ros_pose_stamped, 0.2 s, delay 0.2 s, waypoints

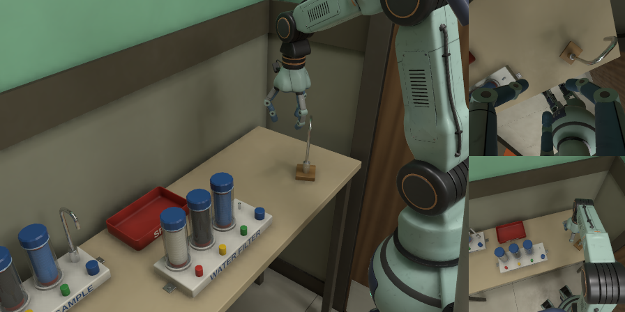R 321 -228 1062, 0 1 -100, -98 -20 -1, 66, tips 0 -41 146, 36 20 147, -36 21 147. Base. Camera 125 817 1619, 27 -80 -54, -95 -31 -2
pose: {position: {x: 0.3215, y: -0.2284, z: 1.0624}, orientation: {x: -0.774, y: 0.633, z: 0.003, w: 0.007}}
gripper: {position: 0.0661}
thumb: {thumb_x: 0.0000, thumb_y: -0.0407, thumb_z: 0.1465}
index: {index_x: 0.0357, index_y: 0.0202, index_z: 0.1468}
middle: {middle_x: -0.0357, middle_y: 0.0211, middle_z: 0.1467}
base: {forward: 0.0000, left: 0.0000, turn_left: 0.000}

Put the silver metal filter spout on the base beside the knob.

pose: {position: {x: 0.2838, y: -0.3082, z: 1.0535}, orientation: {x: -0.731, y: 0.682, z: 0.000, w: 0.001}}
gripper: {position: 0.0663}
thumb: {thumb_x: 0.0000, thumb_y: -0.0413, thumb_z: 0.1465}
index: {index_x: 0.0361, index_y: 0.0200, index_z: 0.1470}
middle: {middle_x: -0.0356, middle_y: 0.0209, middle_z: 0.1468}
base: {forward: -0.0003, left: 0.0003, turn_left: 0.000}
